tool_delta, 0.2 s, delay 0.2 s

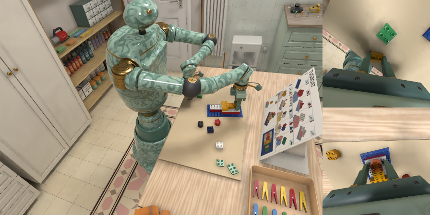R 328 769 792, 0 100 0, -16 0 -99, 45. L 79 805 944, 1 100 0, 17 0 -98, 30. Base. Camera 834, -9 68 73, 99 13 0

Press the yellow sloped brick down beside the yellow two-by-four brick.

R494520473500500500500 L519524469500500506490 B500500500
